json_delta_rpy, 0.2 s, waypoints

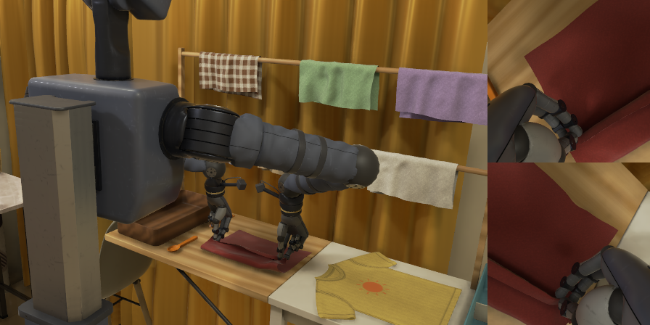R 459 -235 39, -50 6 -87, 86 -10 -50, 0, tips 15 45 122, 24 55 125, 5 54 124, -10 43 56, -22 42 51. L 480 -3 35, -50 5 -87, -86 10 50, 0, tips 16 -49 120, 24 -55 124, 6 -56 124, -10 -43 56, -22 -42 51. Base. Camera -715 -689 680, 86 43 -28, 46 -89 4

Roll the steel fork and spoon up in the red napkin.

{"right": {"position": {"x": 4.9, "y": -0.1, "z": -5.9}, "rotation": {"roll": 0.2, "pitch": 1.6, "yaw": 0.0}, "thumb": {"thumb_x": 2.3, "thumb_y": 12.2, "thumb_z": -6.1}, "index": {"index_x": -2.1, "index_y": -9.0, "index_z": -3.8}, "middle": {"middle_x": -0.2, "middle_y": -8.2, "middle_z": -4.3}, "ring": {"ring_x": 0.0, "ring_y": -0.4, "ring_z": -0.2}, "little": {"little_x": 0.8, "little_y": -0.8, "little_z": 0.4}}, "left": {"position": {"x": 3.9, "y": -0.3, "z": -4.9}, "rotation": {"roll": 0.2, "pitch": 1.6, "yaw": 0.0}, "thumb": {"thumb_x": 1.0, "thumb_y": -8.7, "thumb_z": -3.9}, "index": {"index_x": -2.0, "index_y": 6.7, "index_z": -2.7}, "middle": {"middle_x": -0.2, "middle_y": 6.3, "middle_z": -3.3}, "ring": {"ring_x": -0.2, "ring_y": -0.1, "ring_z": -0.1}, "little": {"little_x": 0.6, "little_y": 0.7, "little_z": 0.2}}}
